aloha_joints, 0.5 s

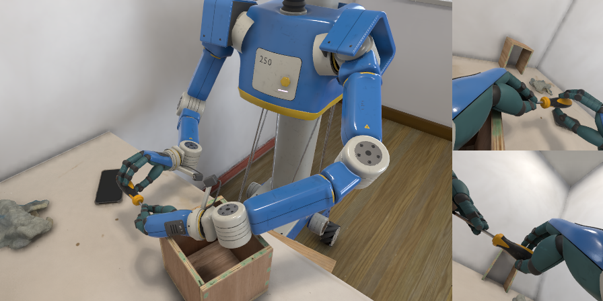R joints 14 21 -38 100 -82 -48 103, 639 -105 857, 95 -1 -32, 32 -12 94, 29, tips 15 24 125, 23 68 125, 7 69 125. L joints 54 38 -55 65 137 -37 -4, 670 1 859, -28 -88 -38, -95 31 -2, 0, tips 15 -42 124, 24 -51 125, 6 -54 125. Torso joints 517. Base. Camera 1004 483 1443, -64 -49 -59, -61 79 0
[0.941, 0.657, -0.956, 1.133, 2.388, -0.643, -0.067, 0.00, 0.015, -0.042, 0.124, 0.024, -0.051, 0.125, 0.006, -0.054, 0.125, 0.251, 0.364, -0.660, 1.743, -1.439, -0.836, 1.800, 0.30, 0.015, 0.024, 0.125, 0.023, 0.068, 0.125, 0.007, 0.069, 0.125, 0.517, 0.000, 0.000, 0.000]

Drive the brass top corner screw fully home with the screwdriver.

[0.919, 0.635, -0.935, 1.108, 2.411, -0.662, -0.086, 0.01, 0.016, -0.047, 0.122, 0.023, -0.049, 0.125, 0.007, -0.050, 0.124, 0.254, 0.362, -0.659, 1.737, -1.438, -0.835, 1.801, 0.11, 0.018, 0.051, 0.116, 0.023, 0.056, 0.122, 0.006, 0.057, 0.121, 0.517, 0.000, 0.000, 0.000]
